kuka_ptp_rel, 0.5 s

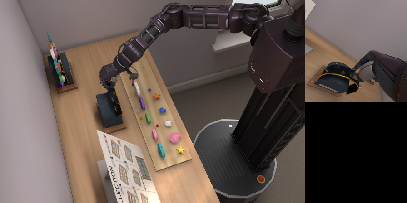R joints 72 43 -70 86 45 -70 52, 631 -216 230, 6 -2 -100, 99 -16 6, 0, tips 12 30 105, 13 49 106, 5 37 62, -8 34 56, -18 33 50. Torso joints 696. Base. Camera 714 504 1215, -19 -51 -84, -94 35 0

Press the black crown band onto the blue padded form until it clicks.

PTP_REL {A1 0.00, A2 0.04, A3 0.00, A4 0.12, A5 -0.02, A6 -0.05, A7 0.06}
GRIP(0.0)
SET_thumb({thumb_x 2.2, thumb_y 17.6, thumb_z -7.8})
SET_index({index_x 3.6, index_y -16.9, index_z -7.6})
SET_middle({middle_x 0.0, middle_y 0.1, middle_z -3.0})
SET_ring({ring_x 0.0, ring_y 0.0, ring_z -3.1})
SET_little({little_x 0.8, little_y 0.0, little_z -2.2})
